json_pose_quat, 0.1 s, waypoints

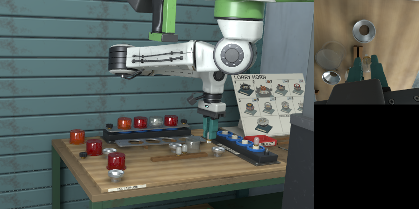R 574 -85 99, 0 0 -100, -97 -24 0, 18. Base. Camera -745 737 511, 89 -41 -20, -41 -91 5
{"arm": {"position": [0.574, -0.085, 0.099], "rotation": [0.002, 0.788, -0.616, 0.001], "gripper": 0.018}, "base": [0.000, 0.000, 0.000]}

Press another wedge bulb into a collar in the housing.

{"arm": {"position": [0.577, -0.106, 0.102], "rotation": [0.001, 0.836, -0.549, 0.000], "gripper": 0.009}, "base": [0.001, 0.000, 0.001]}
